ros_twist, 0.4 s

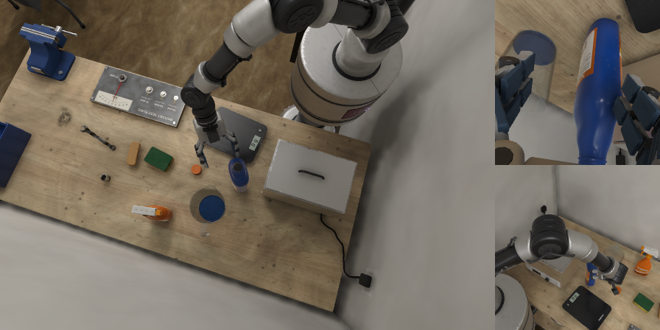R 99 -544 172, 50 -7 -86, 13 99 -1, 94. Camera 350 -570 1108, -19 10 -98, 46 89 0

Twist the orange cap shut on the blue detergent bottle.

twist: {linear: {x: -0.054, y: -0.156, z: -0.098}, angular: {x: 0.06, y: 0.66, z: 0.14}}
gripper: {position: 0.067}
